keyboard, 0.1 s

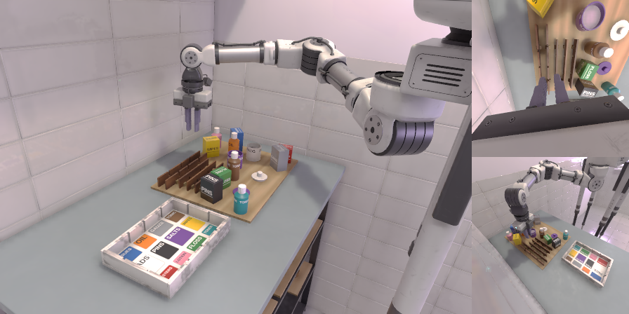R -118 385 995, 0 100 -1, 97 0 -25, 16. Base. Camera 562, 2 44 90, 100 -6 0

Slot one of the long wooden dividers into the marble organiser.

> a11 f19 s2 e3
